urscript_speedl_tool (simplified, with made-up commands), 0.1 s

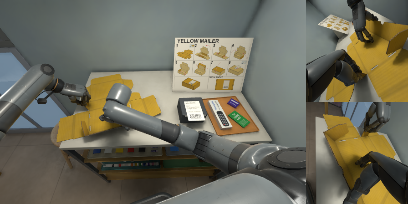R -166 562 349, 19 97 -18, -69 26 67, 96, tips 17 -23 118, 28 94 127, 6 97 124, -17 98 121. L -358 537 446, -2 100 8, -95 1 -31, 0, tips 17 -34 123, 24 -47 124, 6 -48 123, -13 -48 121. Base. Head -17 50. Camera 593, 0 76 65, 100 0 0

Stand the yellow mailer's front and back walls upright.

right: speedl(in_tool([0.008, -0.034, -0.034, 0.00, 0.00, 0.00]), a=5)
right: rq_move(24)
right: set_thumb([0.000, 0.000, 0.000])
right: set_index([0.000, 0.000, 0.000])
right: set_middle([0.000, 0.000, 0.000])
right: set_ring([0.000, 0.000, 0.000])
left: speedl(in_tool([0.000, 0.000, 0.000, 0.00, 0.00, 0.00]), a=5)
left: rq_move(255)
left: set_thumb([0.000, 0.000, 0.000])
left: set_index([0.000, 0.000, 0.000])
left: set_middle([0.000, 0.000, 0.000])
left: set_ring([0.000, 0.000, 0.000])
set_base([0.000, 0.000, 0.00])
set_head([0.00, 0.00])
